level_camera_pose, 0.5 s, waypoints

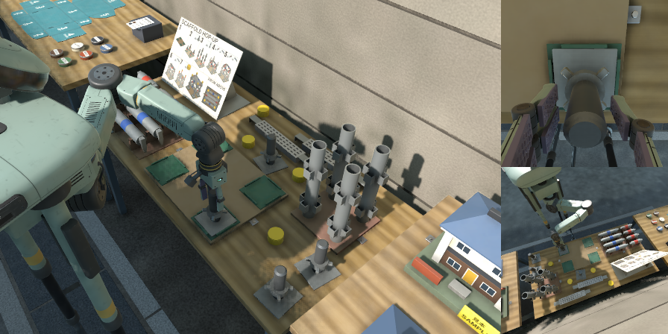R -108 972 864, 0 100 0, 62 0 -78, 56. Base. Camera 1770, 0 69 72, 100 0 0
R473743466500600500562500422056 B500500500

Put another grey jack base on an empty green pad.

R474730466500600500562500422060
